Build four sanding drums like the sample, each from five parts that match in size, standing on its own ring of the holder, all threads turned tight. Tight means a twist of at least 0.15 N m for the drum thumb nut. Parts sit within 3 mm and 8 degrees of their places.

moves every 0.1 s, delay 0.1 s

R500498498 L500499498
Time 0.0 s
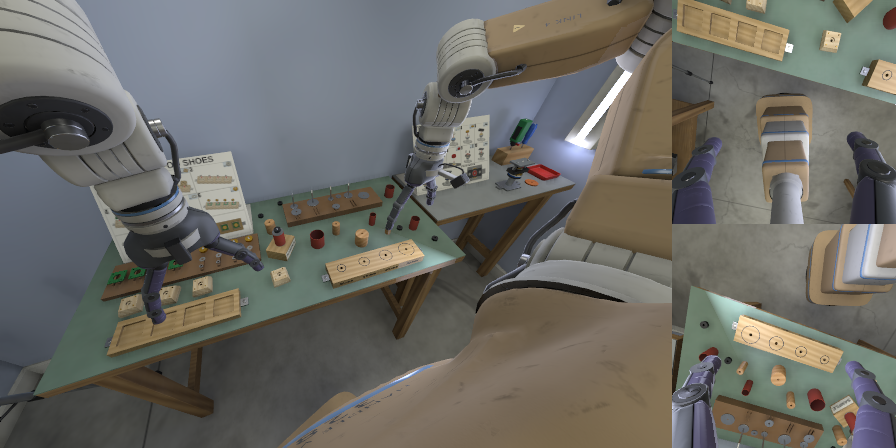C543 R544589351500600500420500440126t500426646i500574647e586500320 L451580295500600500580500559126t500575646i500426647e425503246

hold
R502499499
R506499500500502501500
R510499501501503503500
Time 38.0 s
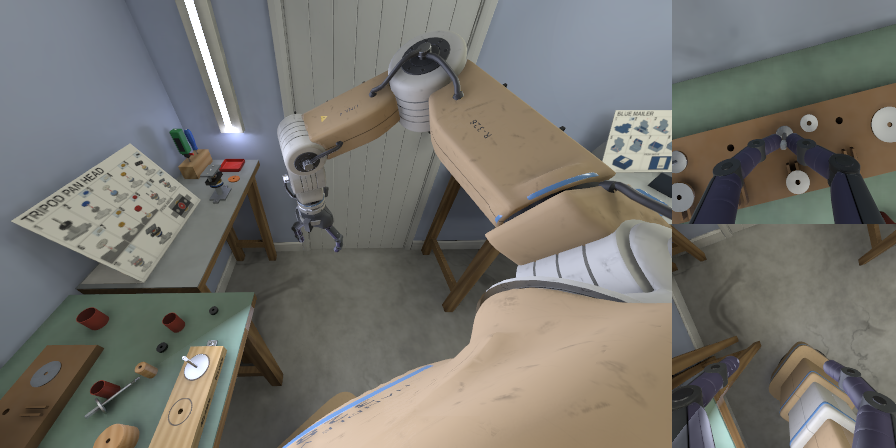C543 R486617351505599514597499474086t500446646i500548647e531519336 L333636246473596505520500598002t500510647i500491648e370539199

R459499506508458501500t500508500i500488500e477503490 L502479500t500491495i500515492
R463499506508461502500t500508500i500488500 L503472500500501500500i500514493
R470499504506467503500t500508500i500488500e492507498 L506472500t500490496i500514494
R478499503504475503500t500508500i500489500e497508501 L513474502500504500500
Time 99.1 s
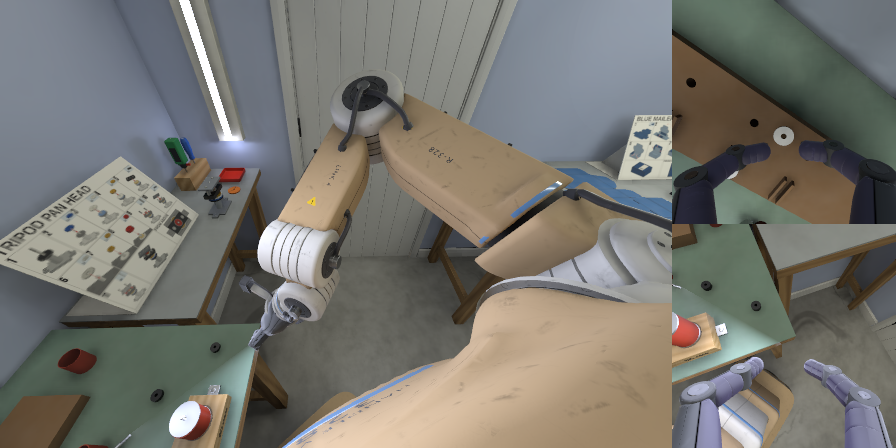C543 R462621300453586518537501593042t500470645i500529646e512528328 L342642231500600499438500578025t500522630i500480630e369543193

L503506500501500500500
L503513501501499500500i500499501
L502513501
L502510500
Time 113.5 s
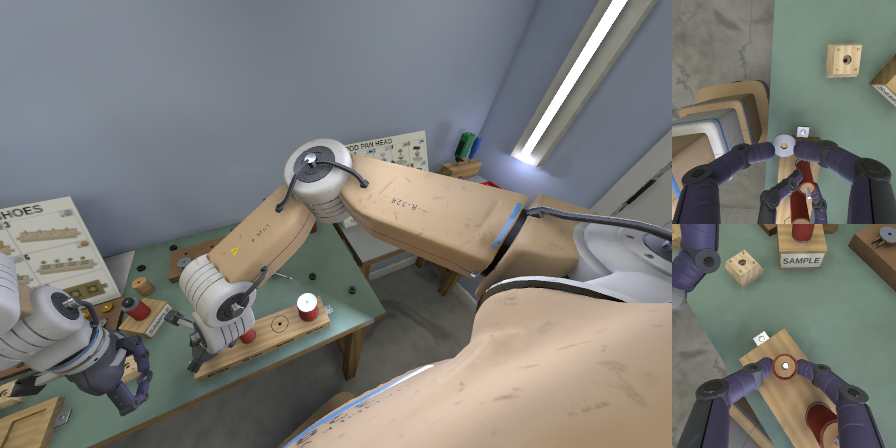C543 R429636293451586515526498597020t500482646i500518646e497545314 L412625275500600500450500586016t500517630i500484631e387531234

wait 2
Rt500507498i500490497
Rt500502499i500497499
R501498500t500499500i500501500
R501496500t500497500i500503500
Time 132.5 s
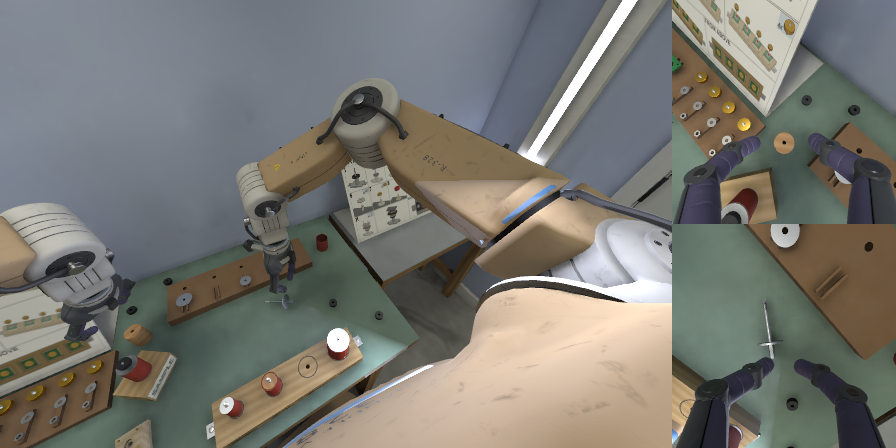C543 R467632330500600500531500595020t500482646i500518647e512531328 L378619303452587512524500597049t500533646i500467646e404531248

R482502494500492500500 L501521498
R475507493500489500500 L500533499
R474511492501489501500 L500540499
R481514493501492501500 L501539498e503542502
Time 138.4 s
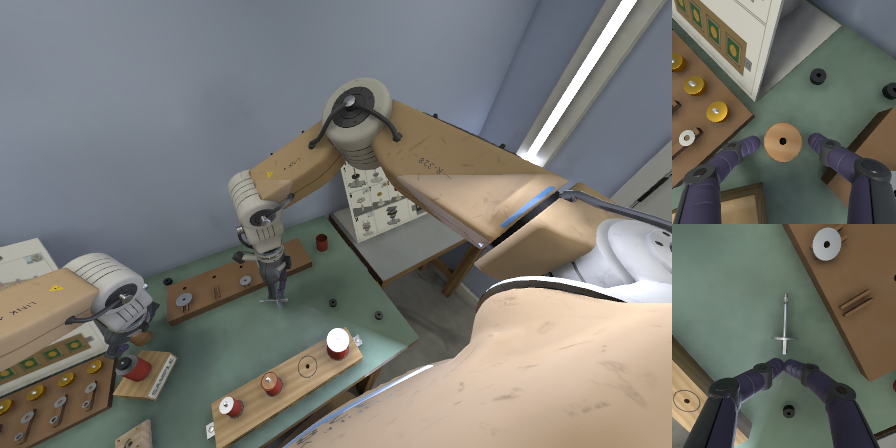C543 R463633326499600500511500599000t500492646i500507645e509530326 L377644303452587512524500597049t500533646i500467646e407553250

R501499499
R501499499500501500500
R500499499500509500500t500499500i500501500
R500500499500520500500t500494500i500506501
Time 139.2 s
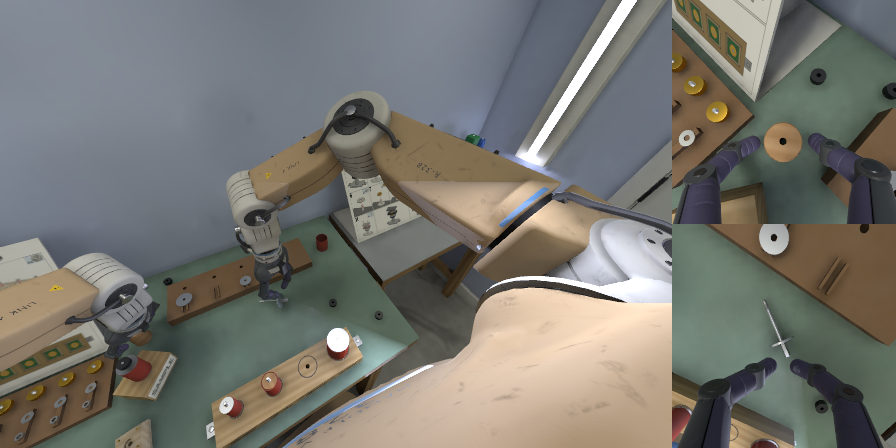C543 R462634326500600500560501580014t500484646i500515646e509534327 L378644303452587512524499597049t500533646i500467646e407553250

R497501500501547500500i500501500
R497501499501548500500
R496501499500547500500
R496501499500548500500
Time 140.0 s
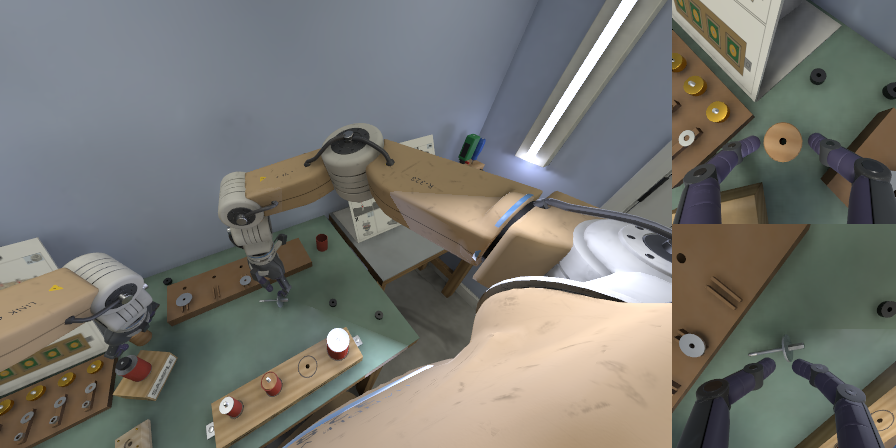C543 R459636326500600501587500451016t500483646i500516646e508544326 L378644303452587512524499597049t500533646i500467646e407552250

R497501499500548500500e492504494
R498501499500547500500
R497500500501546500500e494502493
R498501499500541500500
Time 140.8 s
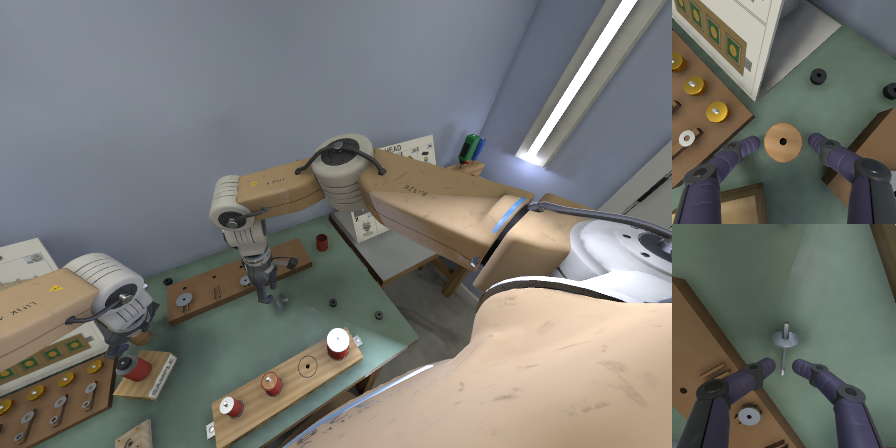C543 R456638327501600500493500400016t500483646i500516646e504546323 L378644303452587512524500597049t500533646i500467646e407553250

hold
R500508498500500501500
R499517498
R500521498
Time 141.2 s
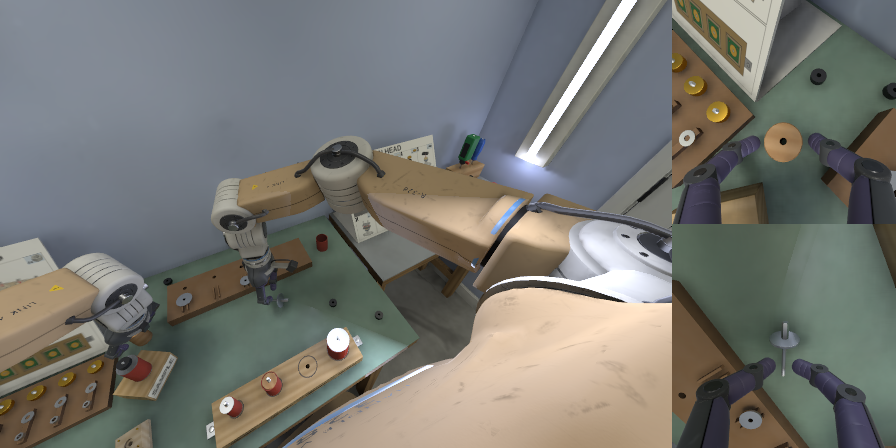C543 R455641327500600500490500401016t500483646i500516646e504547323 L378644303452587512524499597049t500533646i500467646e407553250

R501520499
R502515499
R502509499
hold
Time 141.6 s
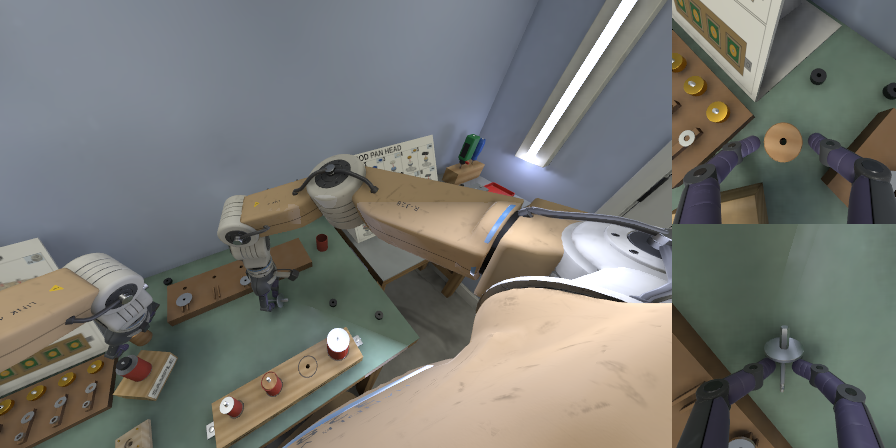C543 R455649327500600500490500401016t500483646i500516646e503553320 L378644303452587512524499597049t500533646i500467646e407553250

hold
R501499499
hold
hold
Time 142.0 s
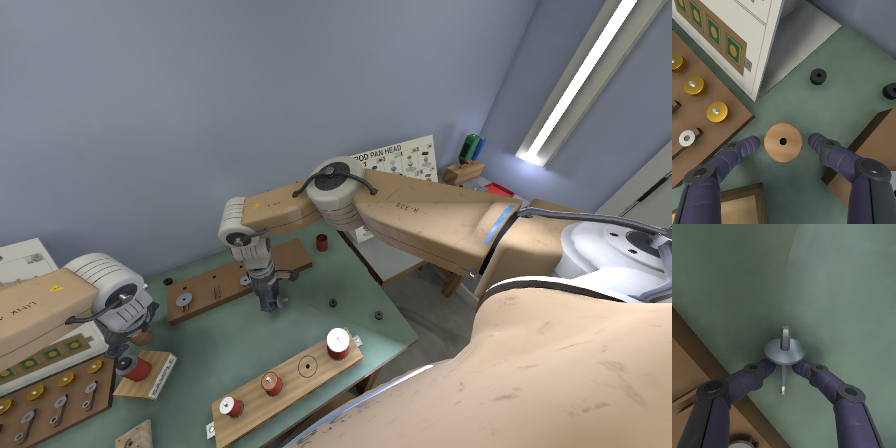C543 R455650327500600500490500401016t500483646i500516646e503554320 L378644303452587512524499597049t500533646i500467646e407553250

Rt500504500i500496500
hold
Rt500504500i500496500
Rt500504500i500495500
Rt500504500i500495500
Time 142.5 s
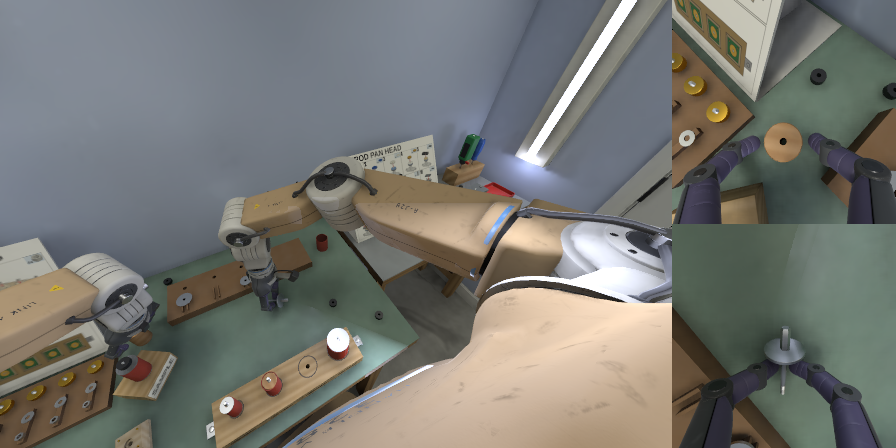C543 R455650327500600500490500401009t500487646i500512646e503554320 L378644303452587512524499597049t500533646i500467646e407553250

Rt500504500i500495500
Rt500502500i500495500
Rt500503498i500494497
Rt500508496i500487493
Rt500513494i500481490
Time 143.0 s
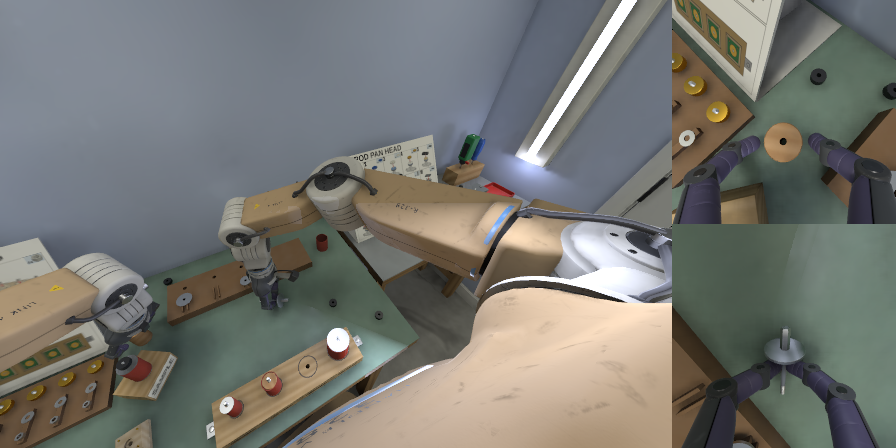C543 R455650327500600500490500401003t500490646i500509647e503554320 L378644303452587512524499597049t500533646i500467646e407553250

Rt500512494i500483491
hold
Rt500512495
hold
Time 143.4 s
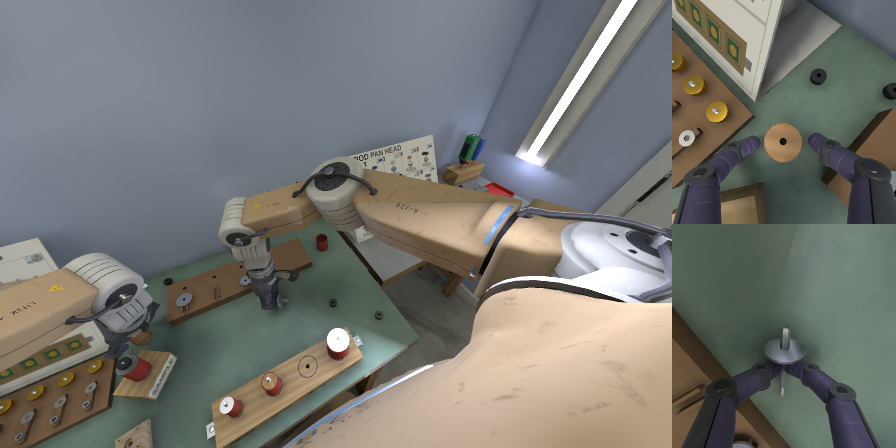C543 R455650327500600500490500401000t500491645i500508646e503554320 L378644303452587512524499597049t500533646i500467646e407553250

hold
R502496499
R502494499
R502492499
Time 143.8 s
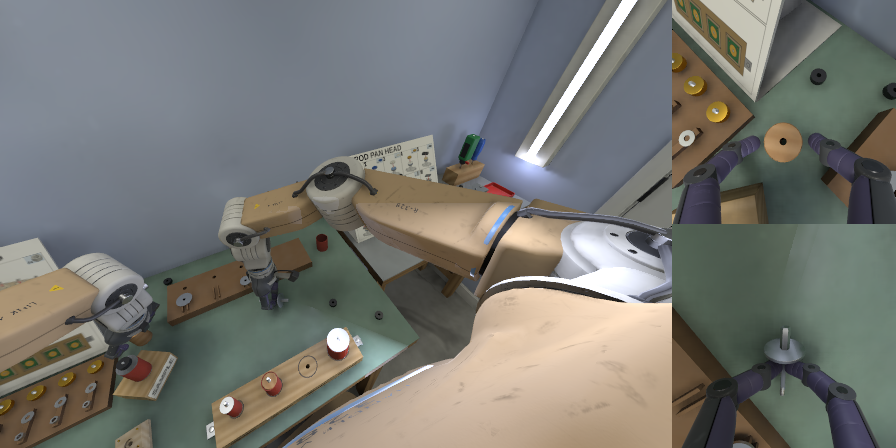C543 R455649327500600500490500401000t500491645i500508646e503554320 L378644303452587512524499597049t500533646i500467646e407553250

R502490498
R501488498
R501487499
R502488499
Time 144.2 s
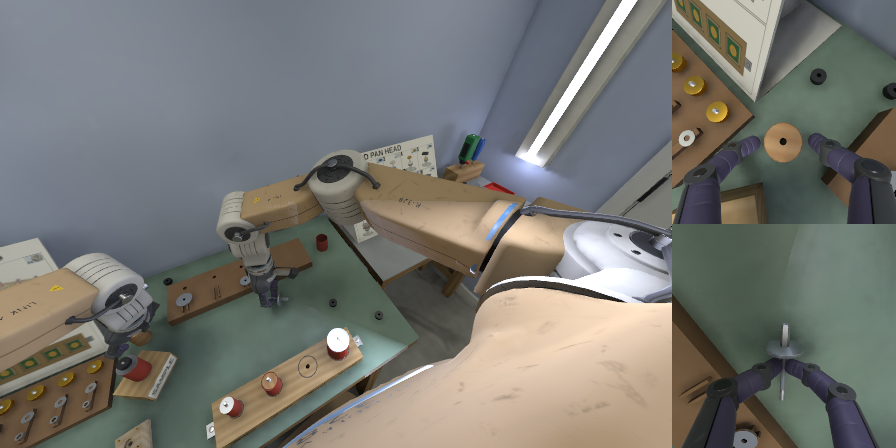C543 R455646327500600500490500401000t500491646i500508646e503551321 L378644303452587512524499597049t500533646i500467646e407553250

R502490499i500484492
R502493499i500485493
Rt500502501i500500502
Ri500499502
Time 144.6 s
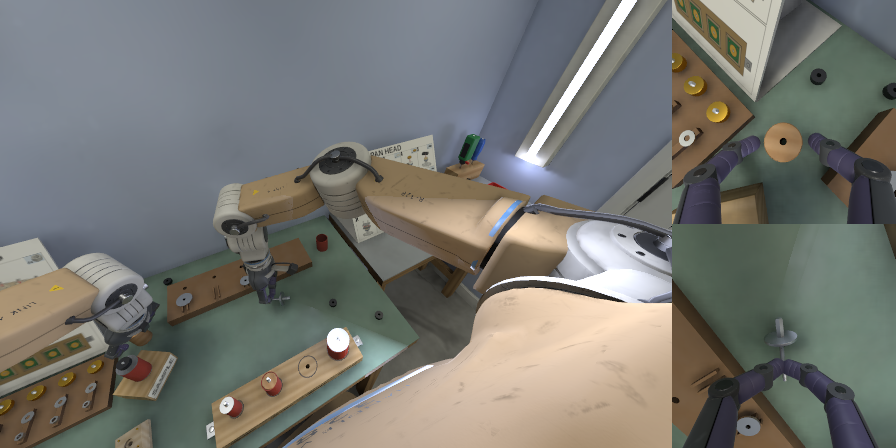C543 R455642327500600500490500401000t500493645i500505644e504549322 L378644303452587512524499597049t500533646i500467646e407553250

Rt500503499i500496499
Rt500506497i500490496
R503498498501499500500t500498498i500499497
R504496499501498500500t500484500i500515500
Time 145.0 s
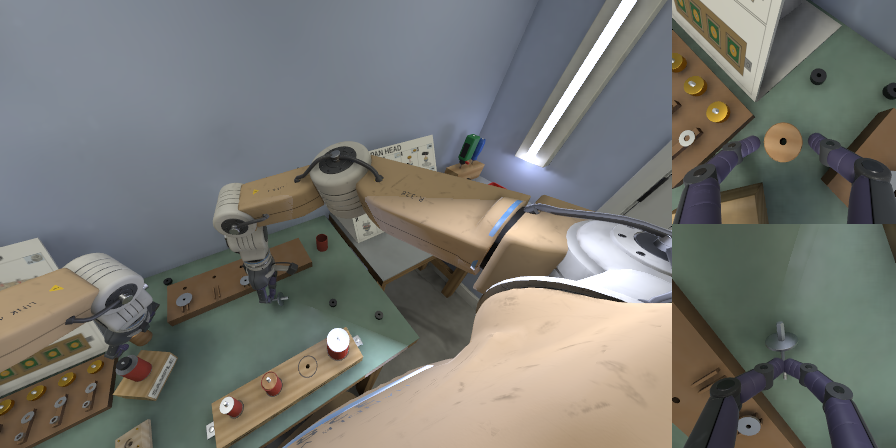C543 R455642327500600500490500401000t500493646i500506646e504549322 L378644303452587512524499597049t500533646i500467646e407553250

R506496499500497500500t500480501i500526501
R507497499500496500500t500477501i500526502
R507497500500495500500
R508497500500494500500
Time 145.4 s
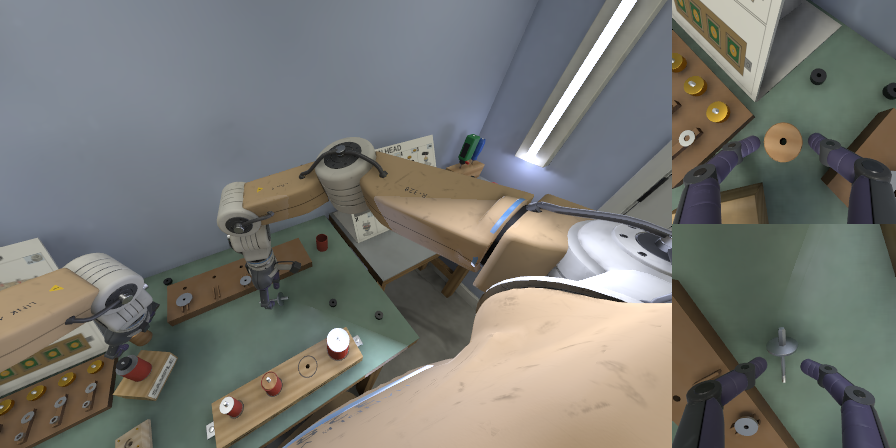C543 R457641327500600501495501400041t500471646i500528647e506548324 L378644303452587512524499597049t500533646i500467646e407553250

R508497499500494500500
R507498499500495500500
R505504499500497500500
R503510499
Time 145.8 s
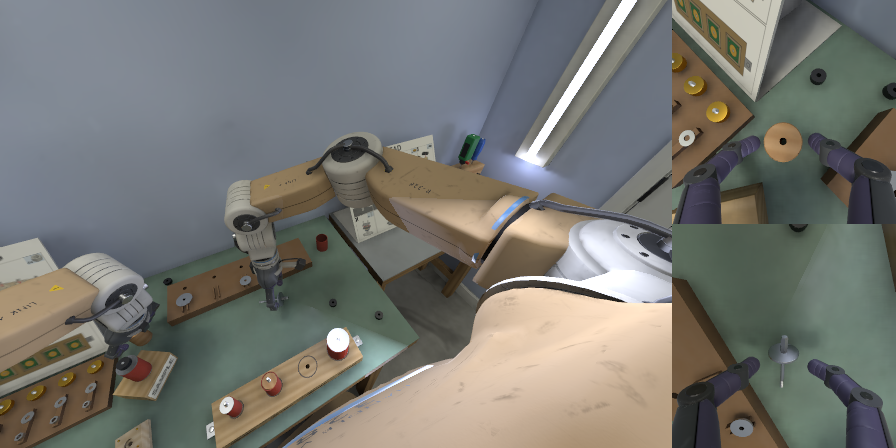C543 R460641327500600501503501400050t500466646i500533647e508547326 L378644303452587512524499597049t500533646i500467646e407553250

R502513499
R501513499
R501511499
R501507499
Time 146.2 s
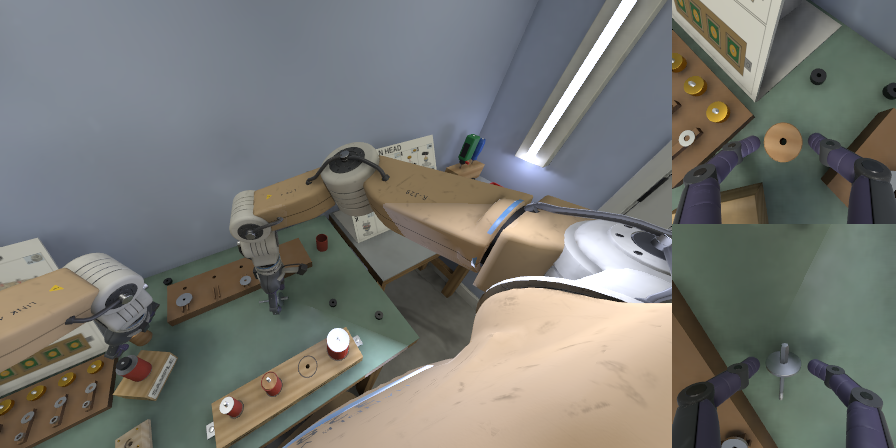C543 R460647327500600501503501400050t500466646i500533647e508551325 L378644303452587512524499597049t500533646i500467646e407553250

R501503499
hold
hold
Rt500505500i500494500
hold
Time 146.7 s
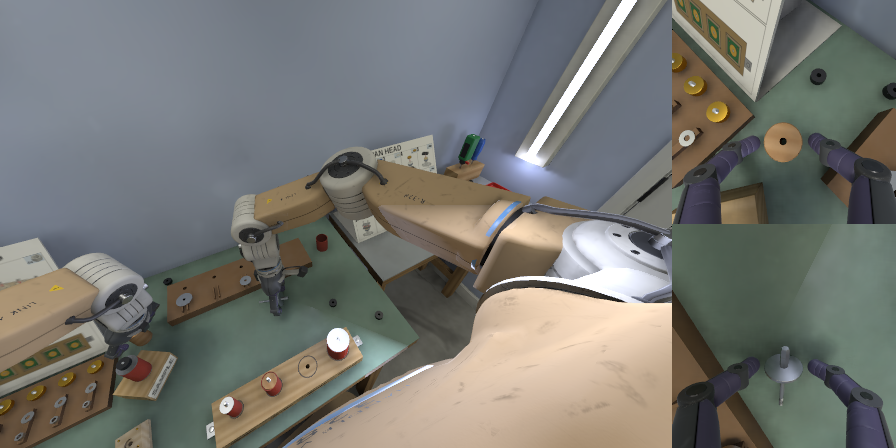C543 R460649327500600501503501400050t500466646i500533647e507552325 L378644303452587512524499597049t500533646i500467646e407553250

Rt500505500
Rt500505500i500494500
Rt500506500i500494500
Ri500494500
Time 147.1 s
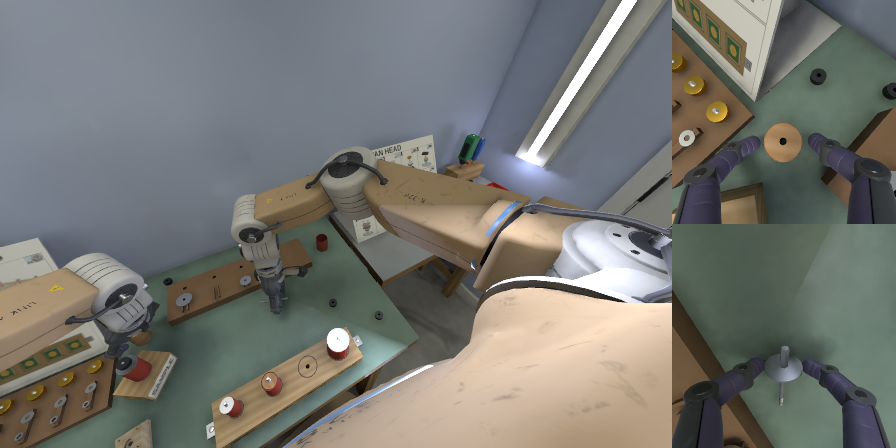C543 R460649327500600501503501400037t500473646i500526647e507552325 L378644303452587512524499597049t500533646i500467646e407553250

Rt500503499i500495498
Rt500506498i500490496
Rt500509497i500485495
hold
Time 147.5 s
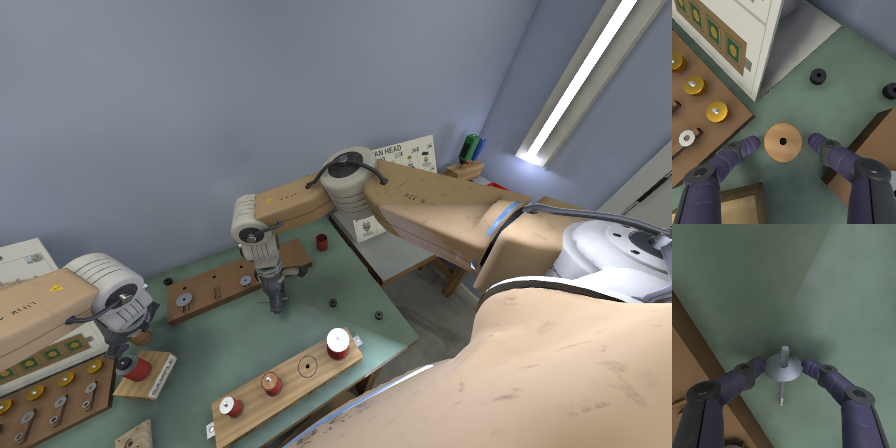C543 R460649327500600501503501400035t500474646i500525647e508552325 L378644303452587512524499597049t500533646i500467646e407553250

Rt500510497
hold
hold
R501496499
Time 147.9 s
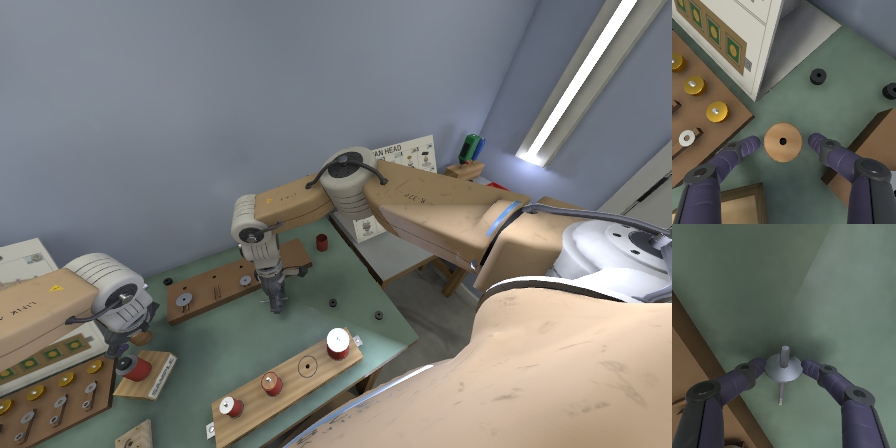C543 R460649327500600501503501400034t500474646i500525647e507552325 L378644303452587512524499597049t500533646i500467646e407553250

R501494499
R501492499
R501490498
R502488498
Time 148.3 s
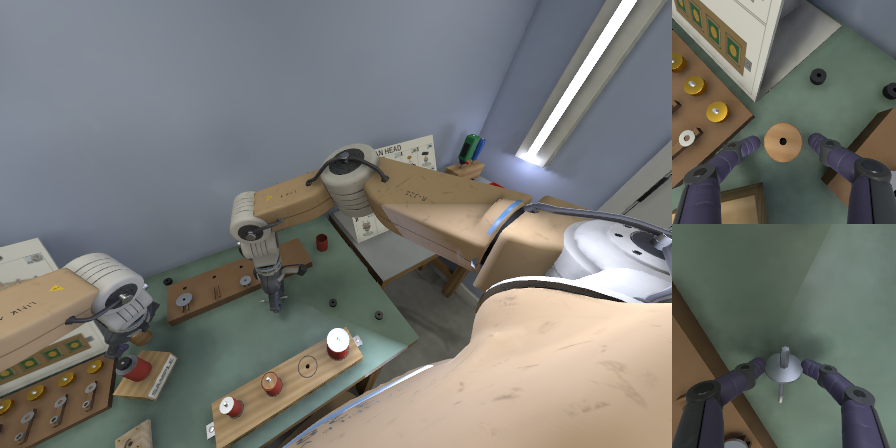C543 R460646327500600501503501400034t500474646i500525647e508551325 L378644303452587512524499597049t500533646i500467646e407553250

R502488499
R501488499
R501490499
R501493499
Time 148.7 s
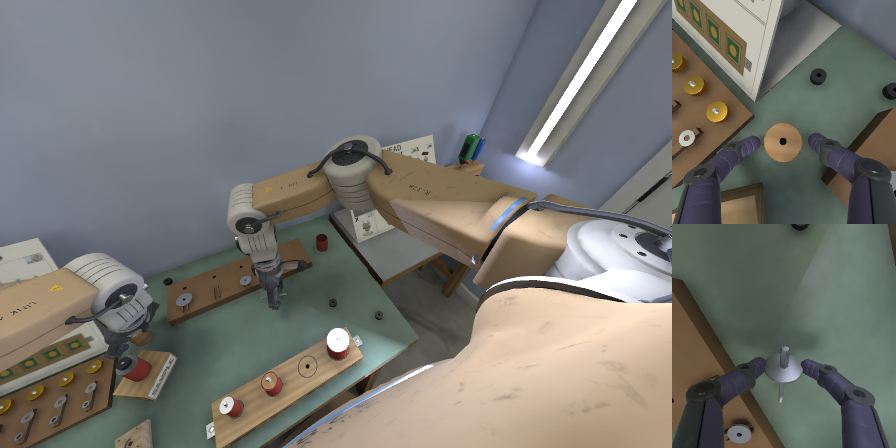C543 R460642327500600501503501400034t500474646i500525647e508548326 L378644303452587512524499597049t500533646i500467646e407553250

hold
hold
hold
R502488499
R501476499
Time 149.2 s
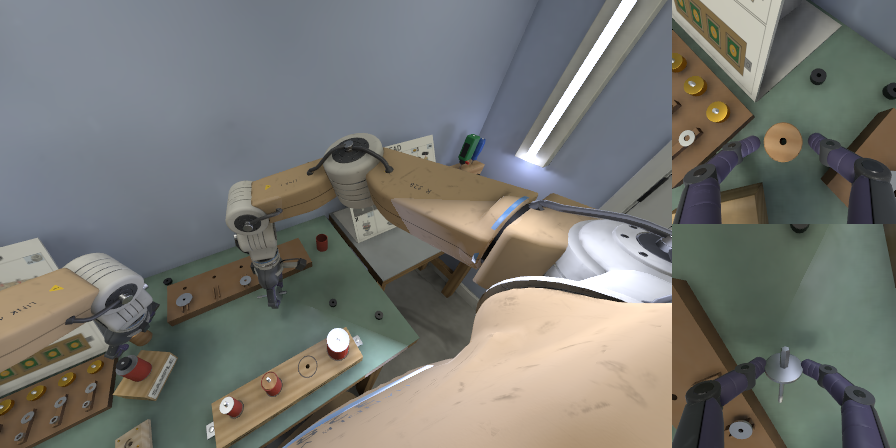C543 R460641327500600501503501400034t500474646i500525647e509548326 L378644303452587512524499597049t500533646i500467646e407553250

R500468498500499502500e504476504
R499466495499498505500e511474509
R498469492499497510500e521480514
R496476489499495516500e531491519
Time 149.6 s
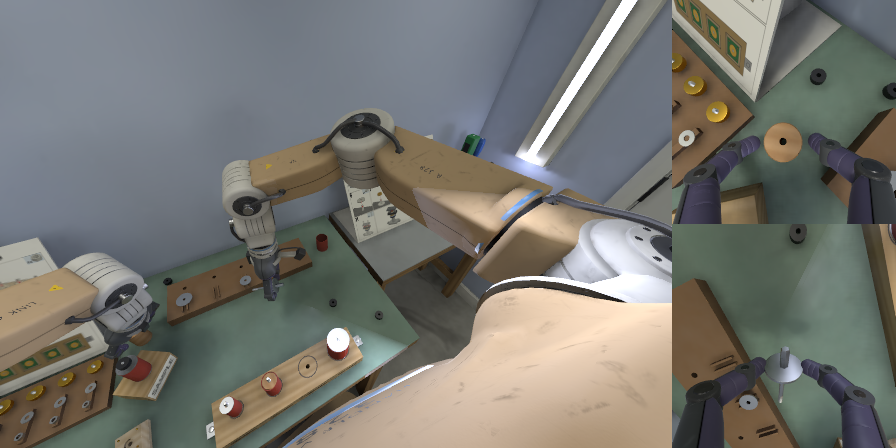C543 R460629326496600501505501400034t500474646i500525647e512538329 L378644303452587512524499597049t500533646i500467646e407552250

R495483487499494520500
R494491486498494521500
R493494486497494521500
R492495485496493522500
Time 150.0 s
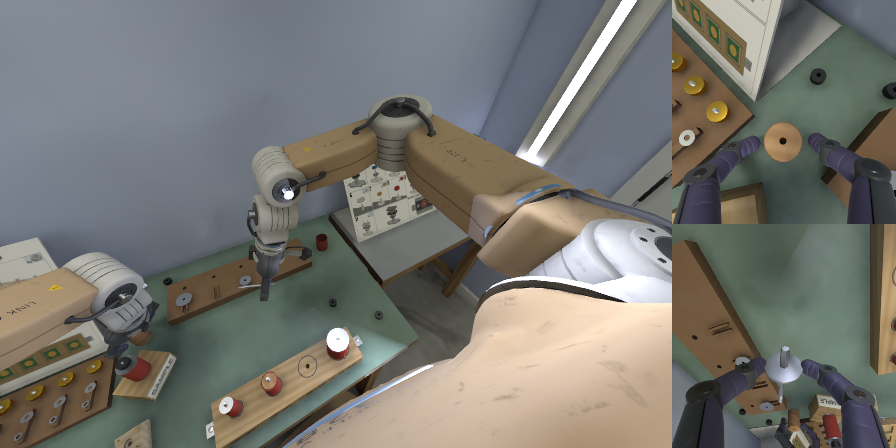C543 R456621321469595498513502401034t500474646i500525647e527537337 L377644303452587512524500597049t500533646i500467646e406552250

R492495486496493522500
R493495486495493522500 L501497498
R493496486495493522500 L501489498
R492496486495494522500 L500478498
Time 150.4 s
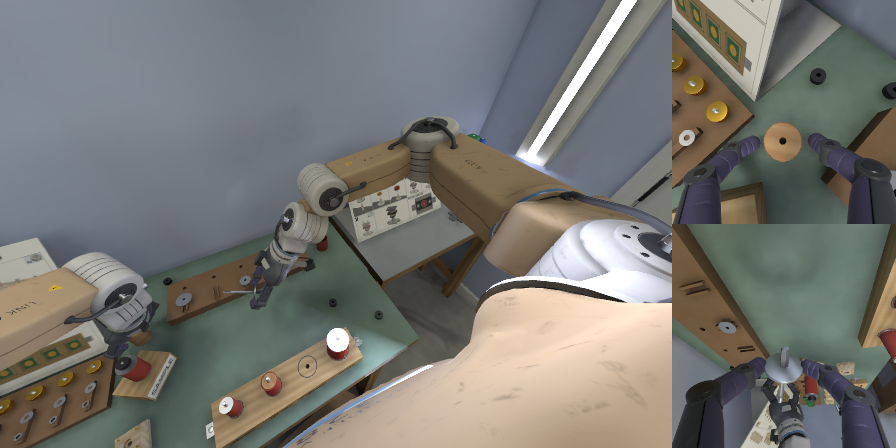C543 R452619316444582490521502402034t500474646i500525647e542547342 L377644303452587512524500597049t500533646i500467646e406552250

R492496486494494522500 L501468498
R491496486493493522500 L504461497499499499500
R491497487493493522500t500506499i500491498 L509459496499496497500
R491498487493494522500t500504500i500494499 L517459496499492495500
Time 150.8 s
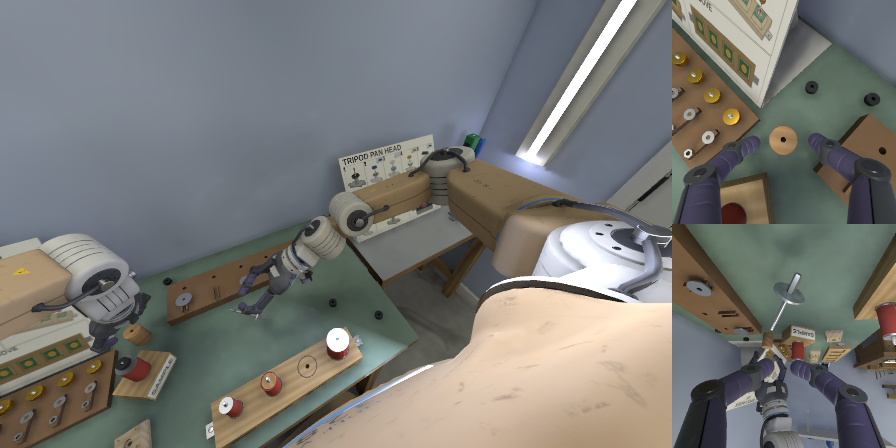C543 R447617309421556476531502405014t500483644i500513643e554560341 L378631302452587512524500597049t500533646i500467646e403543249

R494498489494496517500t500499503i500502504 L520469496499491495500e512481506
R497499493497498509500t500499503i500503504 L513484496e511489506
R499500497t500501502i500502503 L504495497499498499500
Rt500504500i500497501
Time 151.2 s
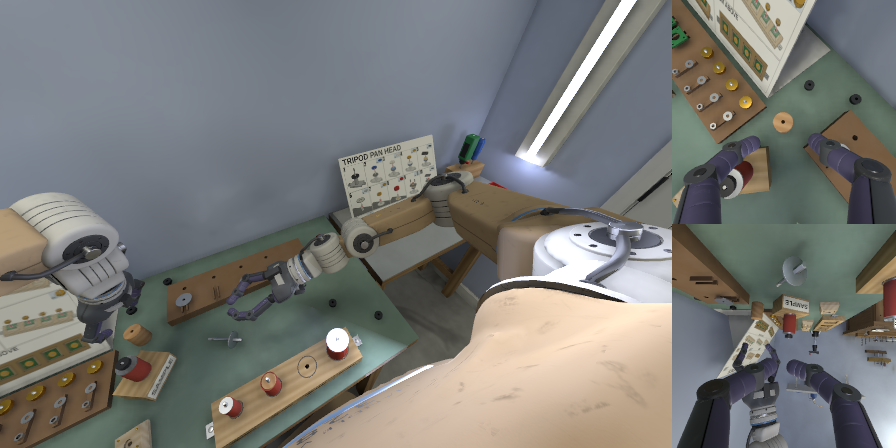C543 R444616305412535467536502407009t500485645i500510645e557570337 L385619302456589508515499599049t500534646i500467646e405535249

Rt500505500i500495500
Rt500505500i500495500
Rt500505500i500495500
Rt500505500i500496500
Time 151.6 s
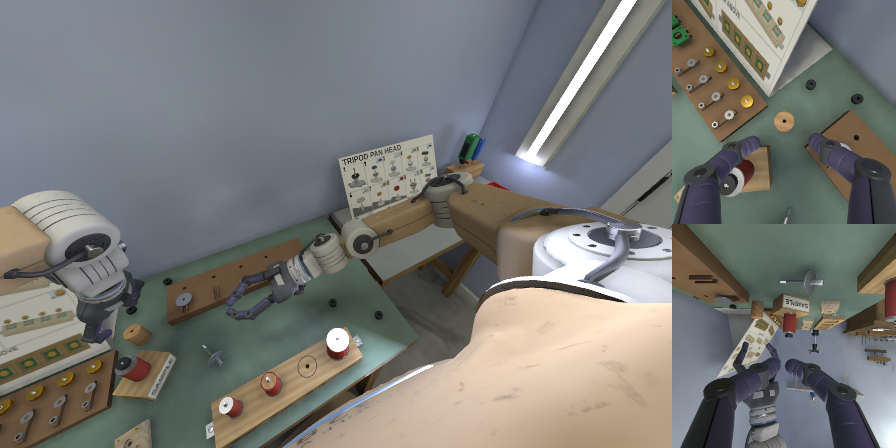C543 R444616305412534467536503407003t500489646i500508647e558570337 L385619301456590506514500599049t500534646i500467646e406534250

R500498499t500503500i500499500
Rt500504498i500494497
Rt500507497i500488495
Rt500504498i500493497
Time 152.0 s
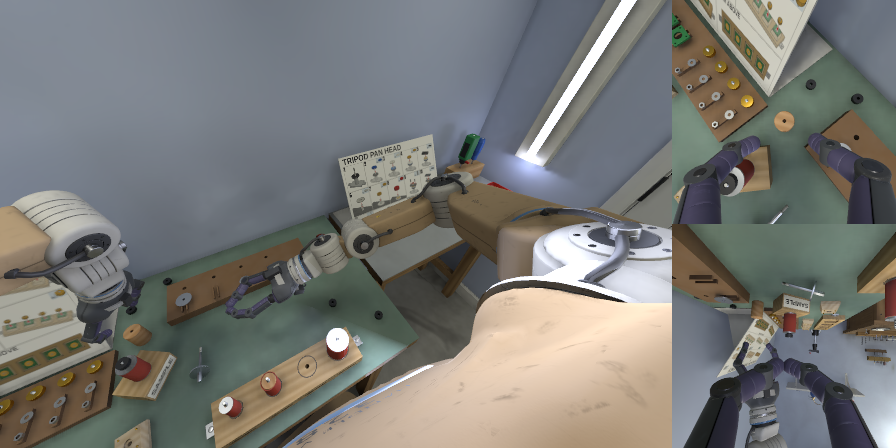C543 R444616305412534467536502407000t500492646i500506647e558570337 L385619301456590506514500599049t500534646i500467646e406534250

Ri500494498
hold
hold
Rt500503499i500495498
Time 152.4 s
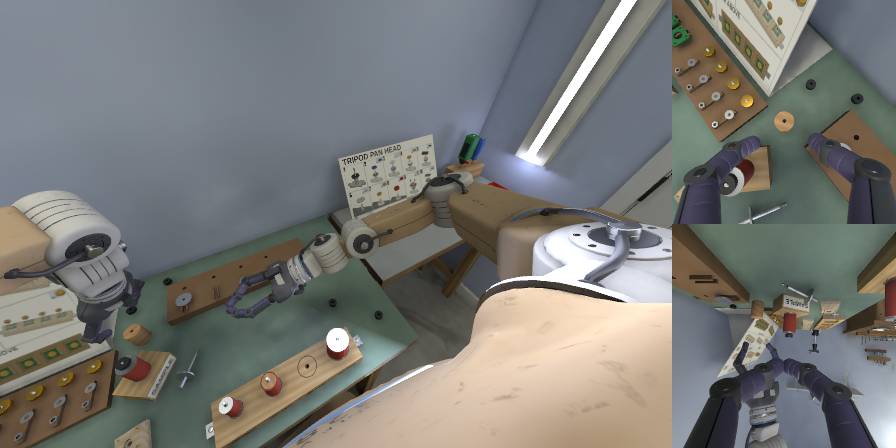C543 R444616305412534467536502407000t500493646i500505647e558570337 L385619301456590506514500599049t500534646i500467646e406534250

hold
hold
hold
hold
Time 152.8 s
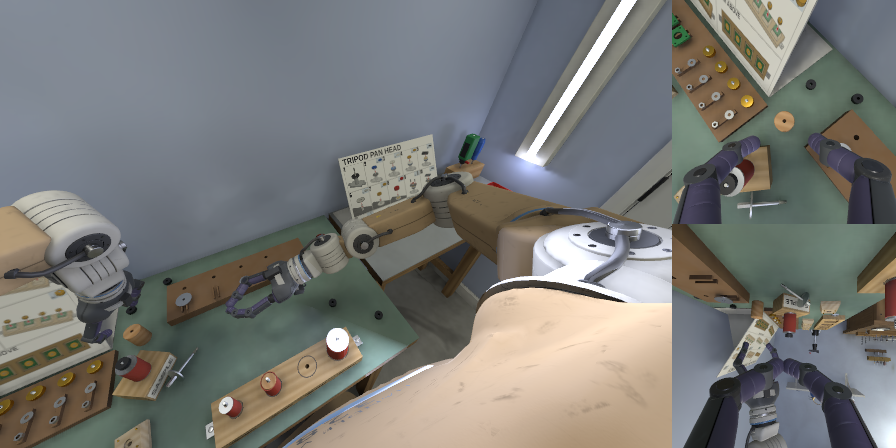C543 R444616305412534467536502407000t500492646i500505647e558570337 L385619301456590506514500599049t500534646i500467646e406534250

hold
Rt500503498
Rt500502498i500496498
L500499498501499500500t500495500i500504500
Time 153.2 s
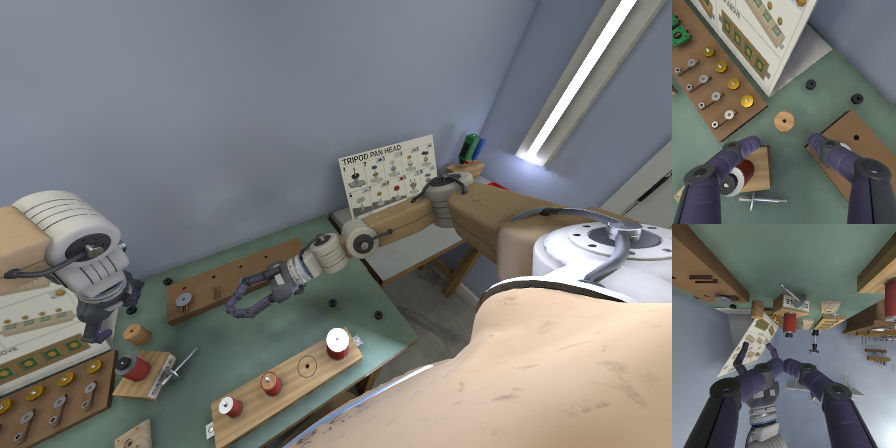C543 R444616305412534467536502407000t500492646i500505647e558570337 L385619301456590506514500599049t500534646i500467646e406534250

R504496501502499497500t500499499i500500498 L502499497501493499500t500488500i500512500e508499504
R508492504503498493500t500493500i500508500 L505499495501484497500t500488500
R513487508505497489500t500489501i500513501 L508499494503473496500t500489500i500512500e524504512
R517483512506495486500t500490501i500513501 L511501492504464495500t500498499i500503499e528507514
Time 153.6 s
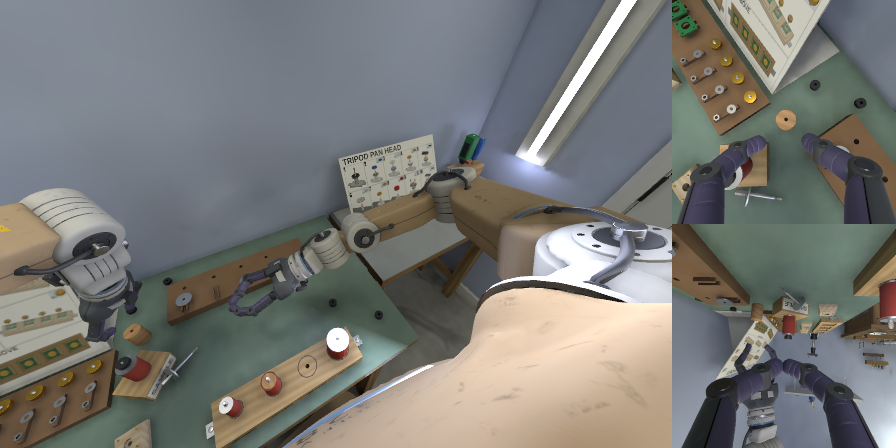C543 R446615306414537466537503407000t500491645i500506646e558566339 L385619301457590504506499600036t500526646i500473646e409534251

R519481513508494483500 L512500491506457495500t500494499i500508498e530512514
R519481513509493482500i500504500 L513500490507455495500t500499500i500501500e526512510
R518480511509492482500i500501500 L512500489508454497500t500496499i500505499e519507506
R518480510509491482500t500501500 L512500488509453498500t500500501i500500502e506501501
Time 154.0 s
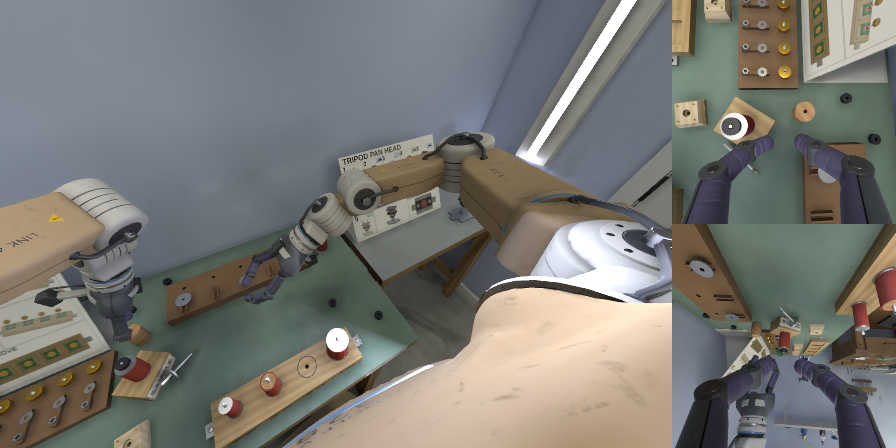C543 R454608312428561466546503411022t500480646i500519647e558550342 L391620297469594487443493582018t500518645i500483645e419537256

R518480511510491483500i500499500 L513500487509452499500t500498500i500502500e497496498
R517482510510491483500 L513501487508453501500t500500501i500499501e492494498
R517481510511492483500 L513501487508453503500e489495496
R517480510511492483500 L513501487508453504500e486494494
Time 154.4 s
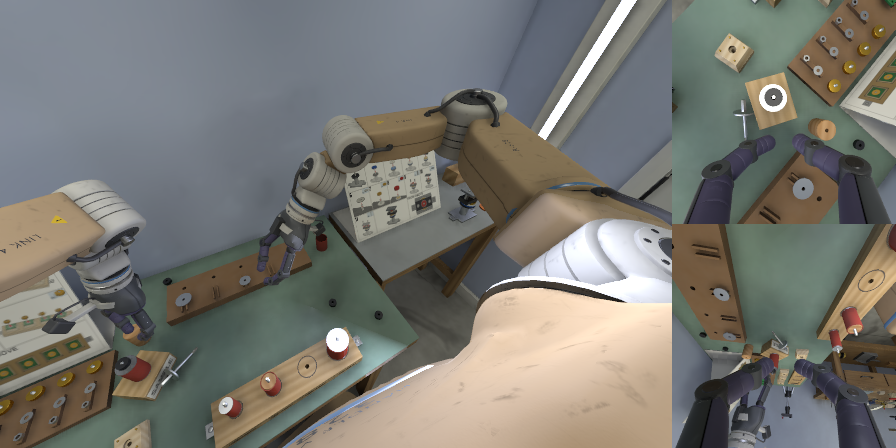C543 R463601317450581468557502418021t500481646i500518647e552533342 L397621294481596481404486523016t500517646i500484646e418535255

R518481510512491484500 L514501487507452505500e489495495
R518481510513491484500 L514501488506452506500e494496497
R517481509513491485500 L514501489504453507500e499500500
R517482509513491485500e475466481 L514504488503453508500e501504501
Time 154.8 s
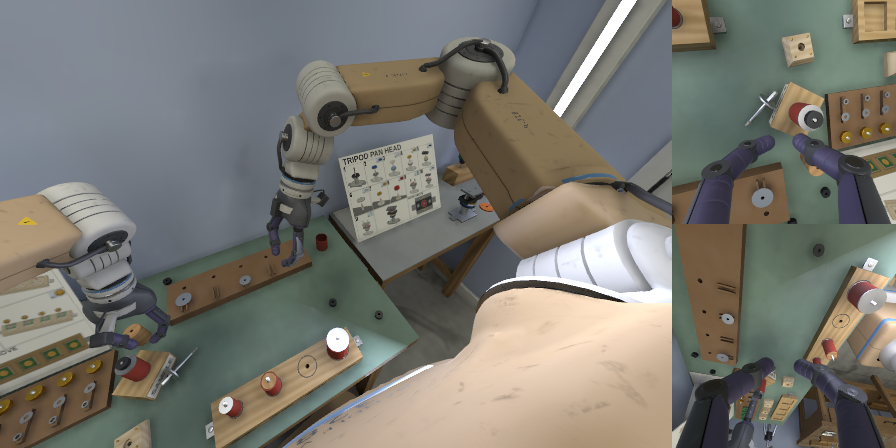C543 R472593323474594479567502426020t500481646i500518647e544519338 L403622290487597480414479454017t500517646i500483646e413532253

R516483508512492486500e478467479 L512515490502460507500e504515503
R515484507512493488500e481470478 L509526492501468506500
R511488505509495491500e485477481 L506527494500480503500
R507493502506497494500e489485487 L502520496500492501500
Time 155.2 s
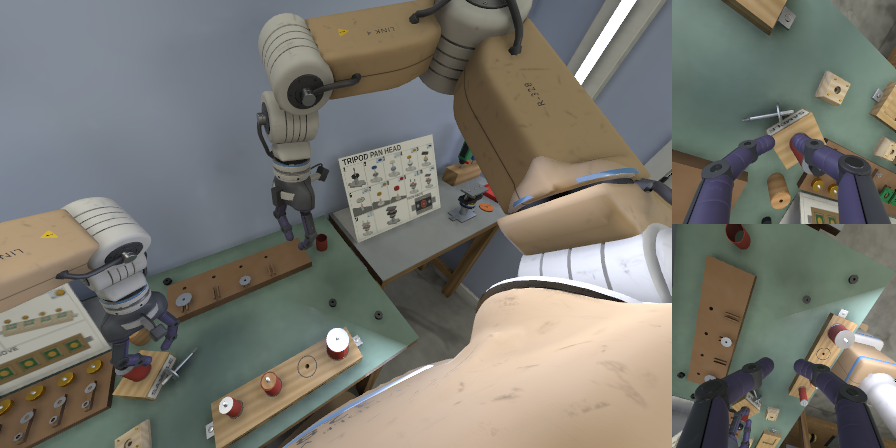C543 R479587328494600494576501435020t500481646i500518647e537505330 L408629286490597476458474413017t500517646i500483646e414537254

R504496501504498497500 L501511498
L500503498
hold
hold
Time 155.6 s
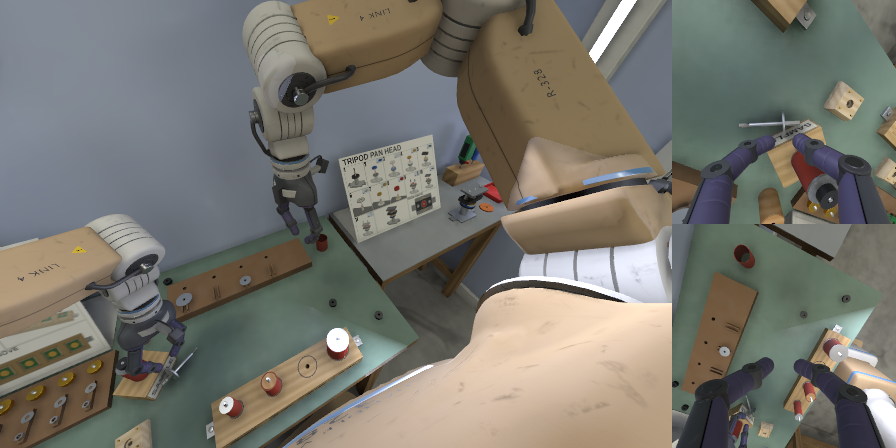C543 R481585329500600500578500437020t500481646i500518647e535501327 L409635286491596475465473410017t500517646i500483646e415542255

hold
hold
R500499497 L501499498
R499499497
R499499497
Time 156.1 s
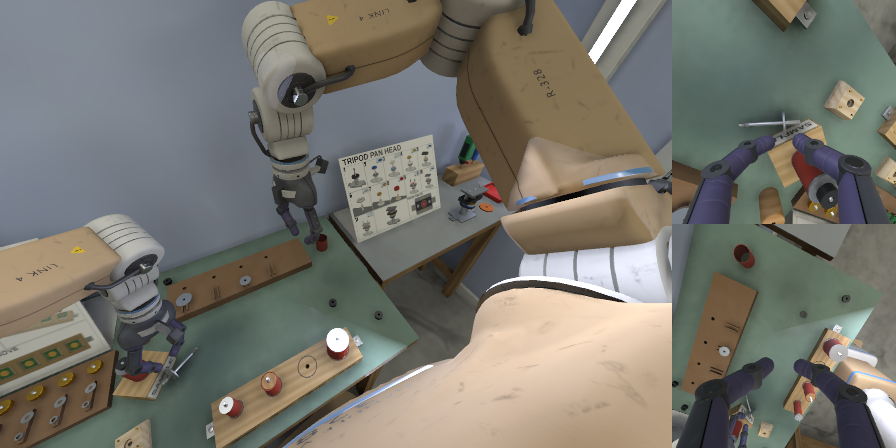C543 R481585329500600500578500437020t500481646i500518647e534501327 L409635286491596475465474410017t500517646i500483646e415542255

hold
hold
hold
L499506495
L499513493501499500500
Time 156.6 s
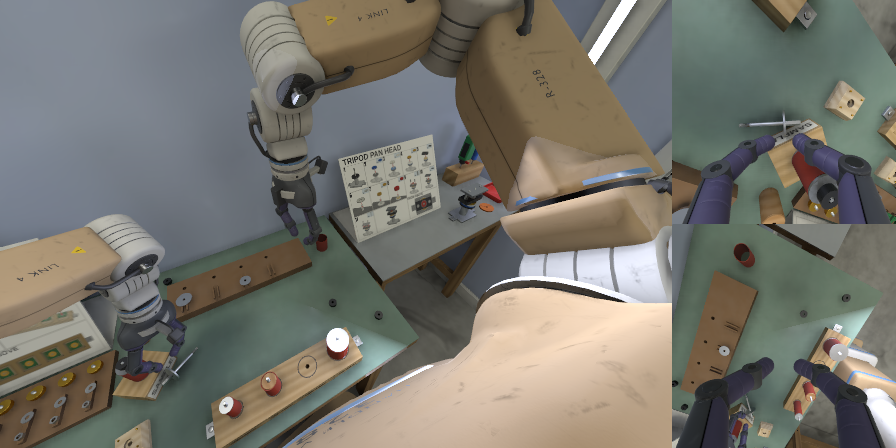C543 R481585329500600500578500437020t500481646i500518647e534501327 L409635286491596475465474410017t500517646i500483646e415542255

L499514493
L499513493
L499511494
L499508495501499500500
